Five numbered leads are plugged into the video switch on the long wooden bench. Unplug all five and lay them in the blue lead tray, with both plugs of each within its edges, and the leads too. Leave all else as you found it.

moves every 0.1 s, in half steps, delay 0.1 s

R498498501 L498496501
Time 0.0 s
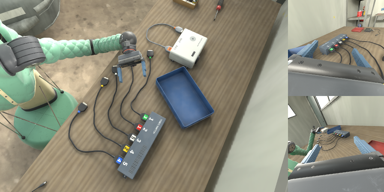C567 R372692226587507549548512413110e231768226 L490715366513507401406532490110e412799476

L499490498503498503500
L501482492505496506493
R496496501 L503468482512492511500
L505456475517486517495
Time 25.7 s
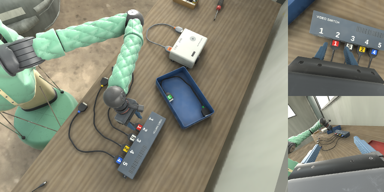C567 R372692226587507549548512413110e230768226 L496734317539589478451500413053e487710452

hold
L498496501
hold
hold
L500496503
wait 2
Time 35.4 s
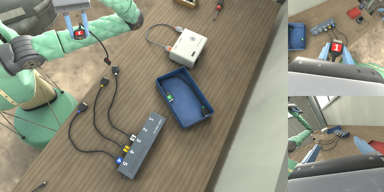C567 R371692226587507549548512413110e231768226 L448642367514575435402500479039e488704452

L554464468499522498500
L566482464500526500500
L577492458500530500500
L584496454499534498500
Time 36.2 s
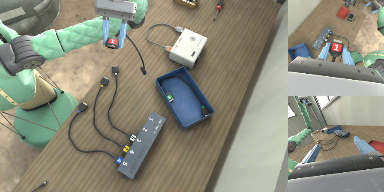C567 R372692226587507549548512413110e231768226 L480632349485574435402500522039e489698449

L586496453500534500500
L584496454500534500500
L577498458499530498500e509450464
L565502462499526498500
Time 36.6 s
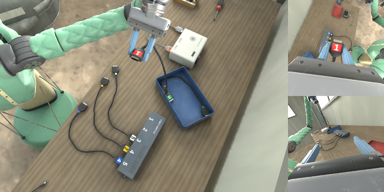C567 R372692226587507549548512413110e230768226 L499632339468574441412499547039e490689445

L552516460500522497500
L541534456500520497500
L528558449500516500500
L522574445500514500500
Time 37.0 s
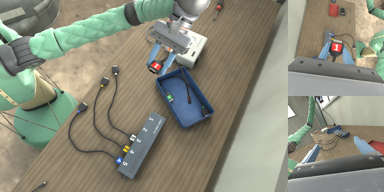C567 R371692226587507549548512413110e230768226 L512636330460575447421500561039e491682439

L517584452500510497500
L512588467502504496500
L510586500505492496500
L510578534506480495500
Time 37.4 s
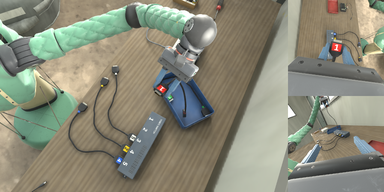C567 R372692226587507549548512413110e230768226 L516654320456575451426500567039e492685438

L516576560508474494500
L519576573509470492500
L521574576511470494500e478580552
L520574574511470494500
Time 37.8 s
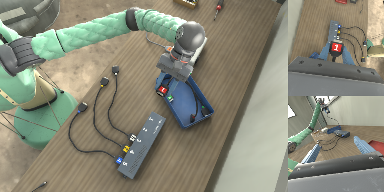C567 R371692227587507549548512413110e230768226 L519669328466579449417500555039e489702448

L521574576513468494500
L521572576513468494500
L522574577512468495500
L522576577512470495500e463566543
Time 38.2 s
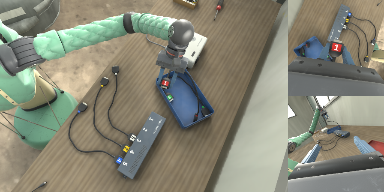C567 R371692226587507549548512413110e230768226 L525688346483585450405500532039e483719458

L522574570513470497500
L526570559512468498500
L533564530510466500500
L539560504507464499500
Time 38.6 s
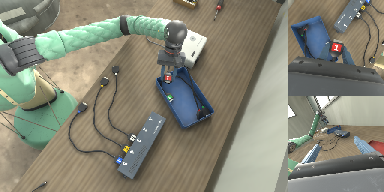C567 R371692226587507549548512413110e230768226 L530704360496589454400500510039e475733467

L548556476504464499500
L553552461502462499500
L554548453500462497500e514472491
L553548454499464498500e514470491
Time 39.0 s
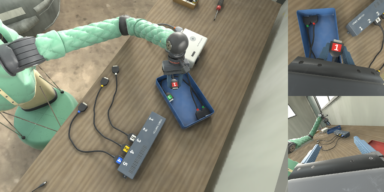C567 R372692226587507549548512413110e231768226 L541717357507591458401500483039e475733467

L550548456499464498500
L545548460499466498500
L532550476502472499500
L516552494502478499500
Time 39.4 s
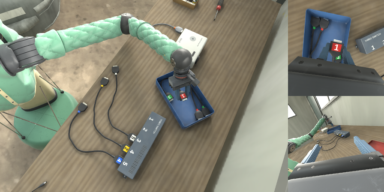C567 R372692226587507549548512413110e230768226 L550727349517591461408500461039e477728465

L497554513500484500500
L486554524501490502500
L482552528503494500500e479520522
L483548527503494500500e481516521
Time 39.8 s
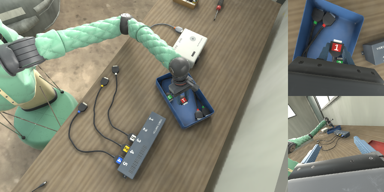C567 R371692226587507549548512413110e230768226 L553741349522591465415500447039e475732468

L487536521e487512513
L490520513501498502500e494506508
L492506506
hold
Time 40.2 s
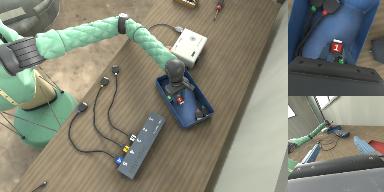C567 R371692226587507549548512413110e230768226 L551749353523592467417501444039e471736472

hold
L498496501
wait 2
L497496500500498500517
hold
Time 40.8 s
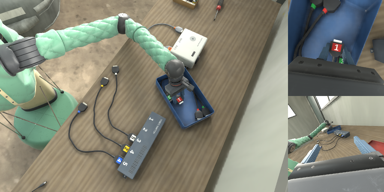C567 R372692226587507549548512413110e231768226 L550750354522592468417501444039e471736472

hold
hold
hold
L498482501
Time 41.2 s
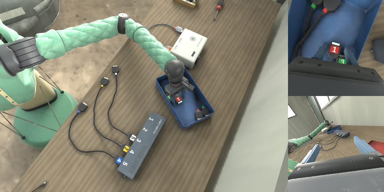C567 R372692226587507549548512413110e230768226 L550750353523592468417501444056e471736472

L498464501
L498438501
L496416501
L488402492499496498500
